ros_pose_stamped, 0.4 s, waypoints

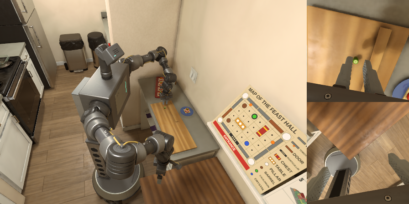R 458 -349 261, 0 0 -100, 0 -100 0, 110. L 389 399 71, 0 0 -100, 89 46 0, 21. Base. Camera 461 -805 1217, -11 72 -69, 98 19 4
right_pose: {position: {x: 0.4581, y: -0.3489, z: 0.2610}, orientation: {x: -1.000, y: 0.000, z: 0.000, w: 0.000}}
right_gripper: {position: 0.1100}
left_pose: {position: {x: 0.3886, y: 0.3987, z: 0.0714}, orientation: {x: -0.519, y: -0.855, z: -0.001, w: 0.001}}
left_gripper: {position: 0.0209}
base: {forward: 0.0000, left: 0.0000, turn_left: 0.000}

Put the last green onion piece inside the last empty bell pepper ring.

right_pose: {position: {x: 0.4576, y: -0.3485, z: 0.2611}, orientation: {x: -1.000, y: 0.000, z: 0.000, w: 0.000}}
left_pose: {position: {x: 0.3925, y: 0.3854, z: 0.0673}, orientation: {x: -0.519, y: -0.855, z: 0.000, w: 0.001}}
